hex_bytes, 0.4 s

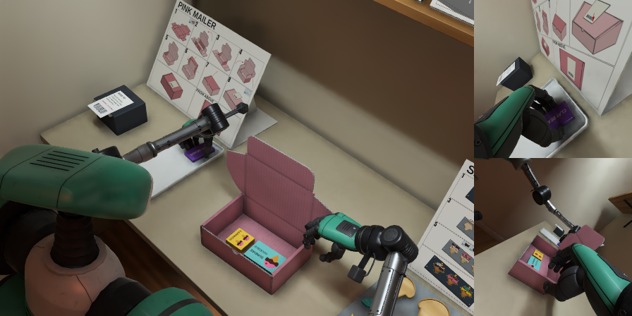R 174 1099 893, -28 93 25, -69 -38 62, 26, tips 15 26 125, 21 67 125, 4 68 125, -13 68 122, -28 70 109. L -106 1229 1370, 0 100 3, 58 3 -81, 41, tips 16 -19 124, 21 -76 125, 4 -75 125, -13 -73 122, -28 -74 109. Base. Camera 1250, 0 68 73, 100 0 0

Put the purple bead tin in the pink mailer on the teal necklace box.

800800800800800800BAE8008008008008008008008008008008008008008008008027F7630800800800BA88008008008008108008008188018008008007FF81F800800800800
